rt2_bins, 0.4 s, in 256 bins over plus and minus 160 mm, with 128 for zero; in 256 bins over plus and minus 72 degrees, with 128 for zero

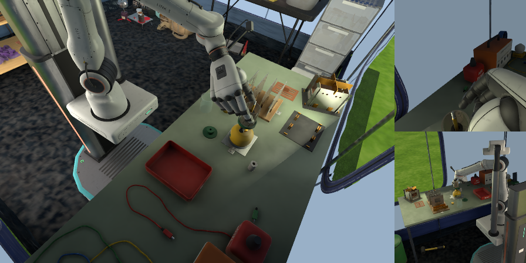R 624 161 188, 63 23 -74, 35 -94 1, 51, tips 21 17 177, 22 116 178, 9 61 105, -14 57 94, -30 55 85. Base. Camera 697 -363 684, -27 54 -80, 84 54 7

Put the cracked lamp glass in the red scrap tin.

0 128 128 128 128 128 128 191 128 138 128 129 118 128 128 128 128 128 128 128 128 128 128 128 128 128
